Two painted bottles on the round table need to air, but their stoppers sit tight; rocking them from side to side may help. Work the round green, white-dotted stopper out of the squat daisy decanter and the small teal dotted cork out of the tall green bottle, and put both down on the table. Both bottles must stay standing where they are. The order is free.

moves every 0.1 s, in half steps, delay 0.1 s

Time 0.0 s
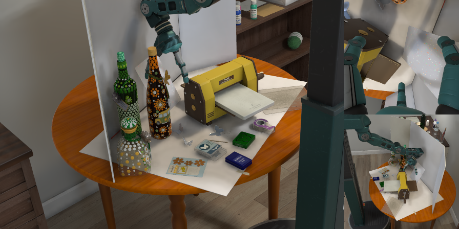C532 R479728685500600500436500576148t500416653i573542653m427542653e516646660

hold
R500494500e500494500
R500480500e500480500
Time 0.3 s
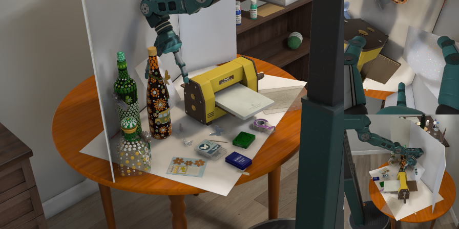C532 R479728685500600500436500576148t500416653i573542653m427542653e516646660

R500468500e500468500
R500466500e500464500
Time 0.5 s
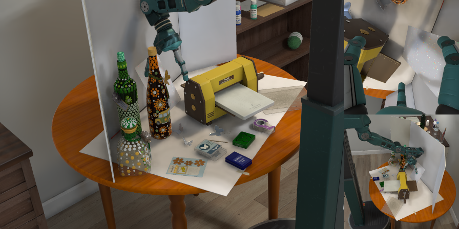C532 R479725685500600500436500576148t500416653i573542653m427542653e516643660

R501474498e500472500
Re500488500
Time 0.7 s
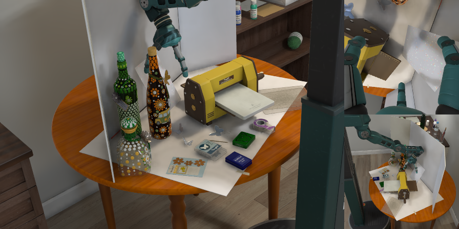C532 R479721685500600500436500576148t500416653i573542653m427542653e516639660

hold
hold
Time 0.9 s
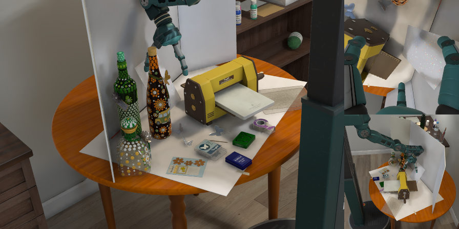C532 R479721684500600500436500576148t500416653i573542653m427542653e516639660

R499500502
hold
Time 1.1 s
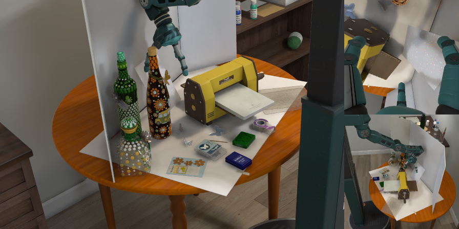C532 R479721685500600500436500576148t500416653i573542653m427542653e515639660

R501500503499496502500t500504500i496498500m504498500
R502500504498484503500t500510500i492495500m508495500
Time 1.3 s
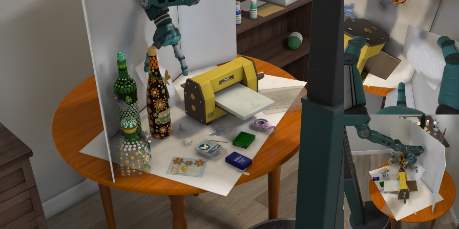C532 R479721685499600499434500575145t500419653i570540653m430540653e515638660

R504500508495470507500t500511500i490494500m510494500
R505502511496458509500t500509500i491495500m509495500
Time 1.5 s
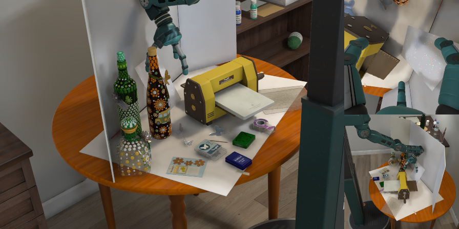C532 R479722685498600498427500569133t500425653i565537653m435537653e515638661

R504502512496450509500t500507500i491495500m509495500
R506502509496444509500t500505500i491495500m509495500
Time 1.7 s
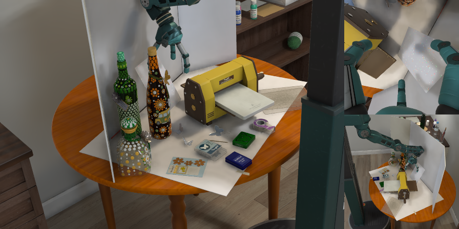C532 R480722687494600495413497550118t500431653i558533653m442533653e516639661

R506502509497442508500t500506500i491495500m509495500
R510506507498442506500t500506500i491495500m509495500
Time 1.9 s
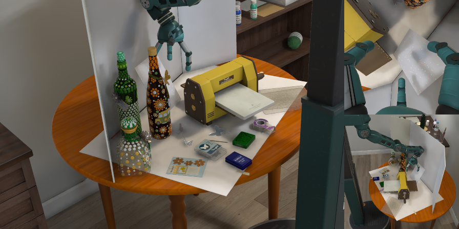C532 R481722688492599492405495530107t500435653i552530653m448530653e516640659

R510504507501442506500t500507500i491495500m509495500
R511502505504440505500t500508500i490494500m510494500
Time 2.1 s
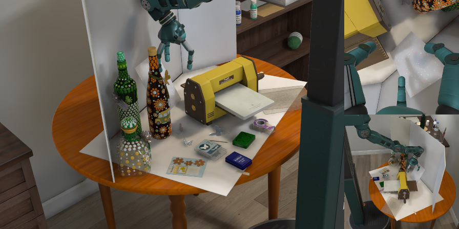C532 R482723689492599491401493515099t500438653i548528653m452528653e518644657

R514498500505440503500t500508500i490494500m510494500
R518496495509442501500t500508500i496498500m504498500
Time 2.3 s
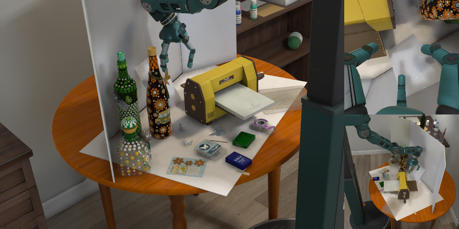C532 R484722689493599491401492487083t500445653i541524653m459524653e521649654

R522490486513444502500t500508500i496498500m504498500
R527482475517444504500t500509500
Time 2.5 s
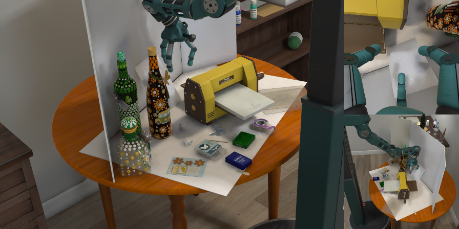C532 R486721687493600495406492466078t500450653i540523653m460523653e526656648

R532472461520446506500t500505499i491495498m509495498
R535462449522452510500t500501500i499499500m501499500
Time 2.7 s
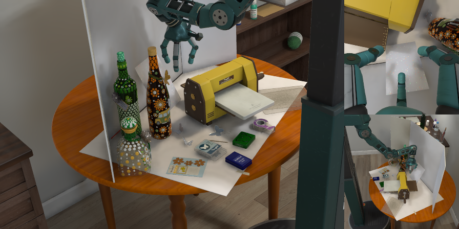C532 R489718683491600501415493448069t500453652i535520652m465520652e533663640

R536454437521458512500t500502500i499499500m501499500
R535448425519460515500i503502500m497502500
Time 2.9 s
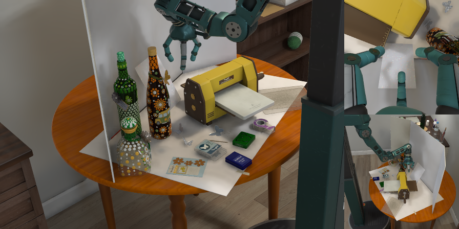C532 R493712676486599507424493436070t500454653i536521652m464521652e542669632

R532442415517460517500i502501500m498501500
R525442408515460517500
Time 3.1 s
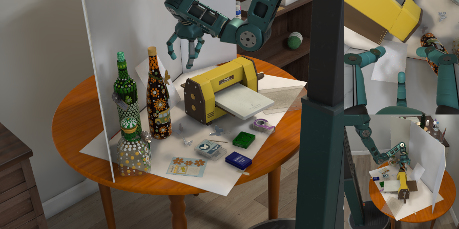C532 R497706667478597511435493425071t500455653i538522652m462522652e552673625

R514446403511458515500
R500454398508454510500
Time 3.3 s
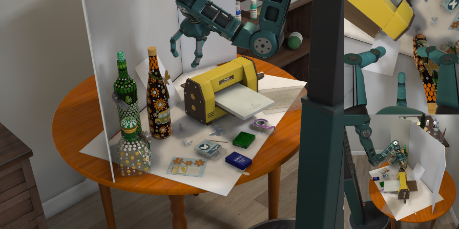C532 R498700657471595511448494415072t500455653i538522652m462522652e559675620

R487464396507450505500
R472478396507446497500
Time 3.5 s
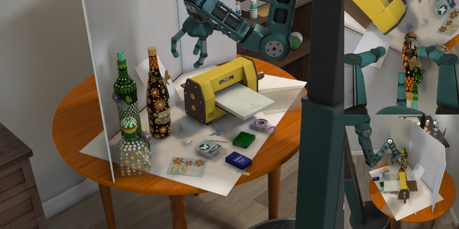C532 R496697646469595508464497407072t500455653i538522652m462522652e563676617

R461492395507446493500
R449504397508448488500
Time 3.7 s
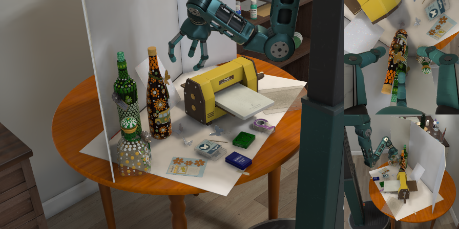C532 R493696637470595506479500402072t500455653i538522652m462522652e563676616

R442512401509450487500
R435520407510454485500
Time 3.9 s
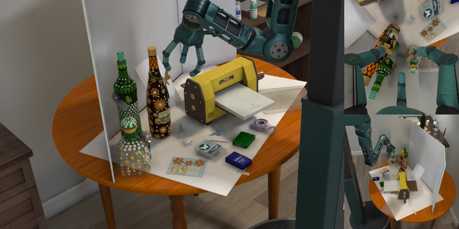C532 R488697627474596505497505400072t500455653i538522652m462522652e559675614

R430526411510456485500
R424530416512460486500
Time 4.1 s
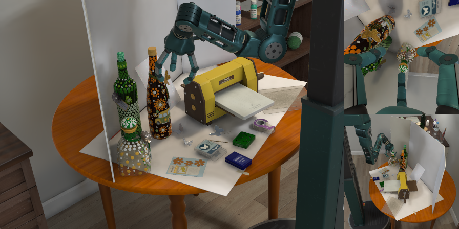C532 R479701615480598506517510402072t500455653i538522652m462522652e553674611

R421532424512462486500
R416536432512466486500
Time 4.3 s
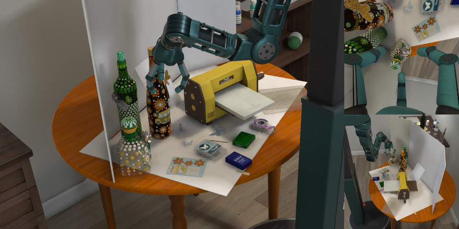C532 R473704609484598508528513405072t500455653i538522652m462522652e546672607

R413540440512468486500
R414542455508474488500
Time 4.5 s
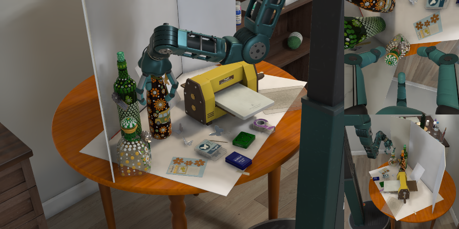C532 R462709601489599512542516411072t500455653i538522652m462522652e538668603

R421542474506478492500
R435538496503486495500
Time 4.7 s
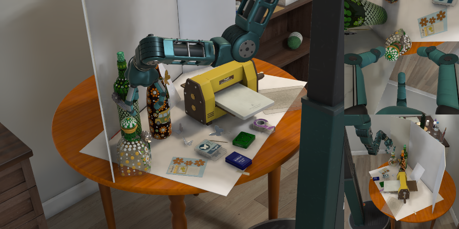C532 R455712599491599513548516414072t500455653i538522652m462522652e530664600

R452532510499492497500
R474520513
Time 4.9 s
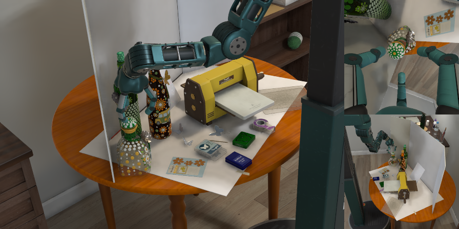C532 R449717600492599513551515416072t500455653i538522652m462522652e526661599

hold
hold
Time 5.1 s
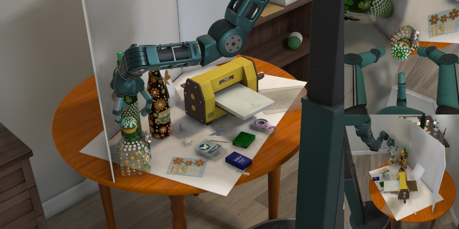C532 R449717600492599513551515415072t500455653i538522652m462522652e525661600

hold
R495512507t500502500i498499500m502499500
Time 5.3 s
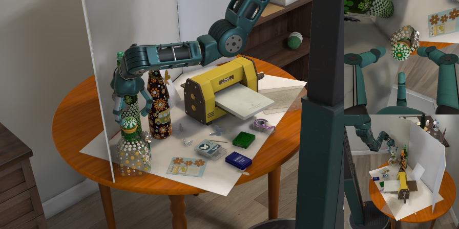C532 R449717600492599513551515415071t500455653i538522652m462522652e525661600

R492526512t500505500i496498500m504498500
R492536512t500505500i496498500m504498500
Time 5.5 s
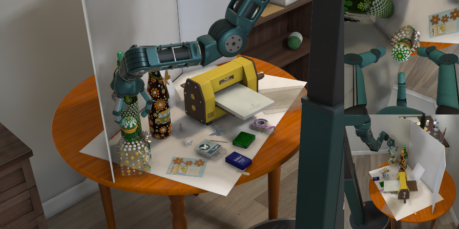C532 R448720602492599513551515415068t500457653i536521652m464521652e524661600

R495540507t500505500i496498500m504498500
R498532503t500507498i492495498m508495498
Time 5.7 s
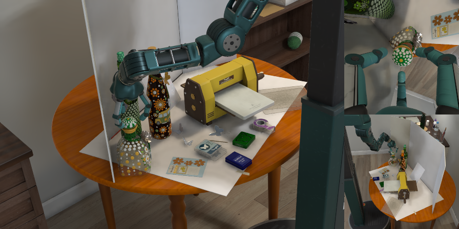C532 R447724602492599513551515415062t500460653i534520652m466520652e523660600

R500522500t500502500i498499500m502499500
hold
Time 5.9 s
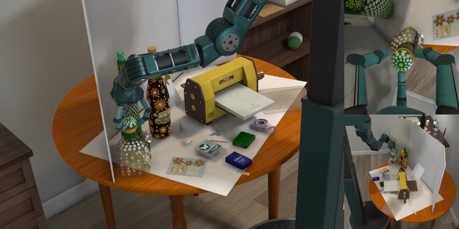C532 R447727603492599513551515415055t500464652i531518652m469518652e523660600

hold
R500500500
